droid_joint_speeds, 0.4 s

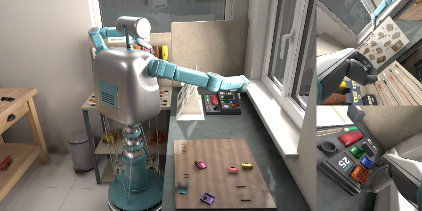R joints 68 55 -70 49 109 -48 -60, 588 -484 75, 7 -9 -99, 81 59 0, 27, tips 15 18 125, 15 75 126, 6 45 64. L joints 141 63 -112 132 108 -55 13, 372 160 353, 0 0 -100, -58 82 0, 30, tips 15 -24 125, 21 -69 125, 4 -69 125. Torso joints 325. Base. Camera -1002 -1164 878, 67 60 -44, 65 -76 -5

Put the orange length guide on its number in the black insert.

[-0.02, -0.02, 0.01, -0.03, 0.01, 0.01, -0.03, 0.88, 0.000, 0.000, 0.000, 0.000, 0.000, 0.000, 0.000, 0.000, 0.000, 0.00, 0.00, 0.00, 0.00, 0.00, 0.00, 0.00, 0.69, 0.000, 0.000, 0.000, 0.000, 0.000, 0.000, 0.000, 0.000, 0.000, 0.000, 0.000, 0.000, 0.000]
